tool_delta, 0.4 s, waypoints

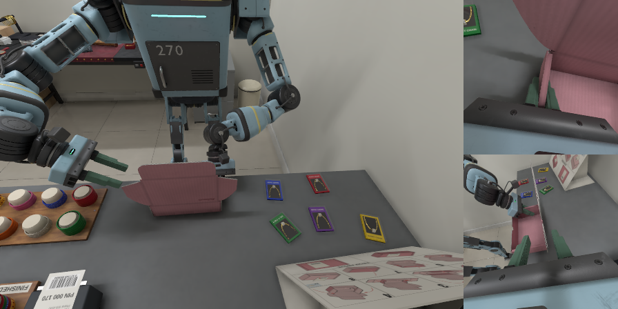R -266 408 339, 81 58 6, 9 -2 -100, 44. L -20 591 409, 8 76 -64, -99 2 -10, 10. Base. Camera 1374, 2 69 72, 100 -3 0

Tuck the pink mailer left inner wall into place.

R499502501500500500500 L489500513502502500515 B500500500
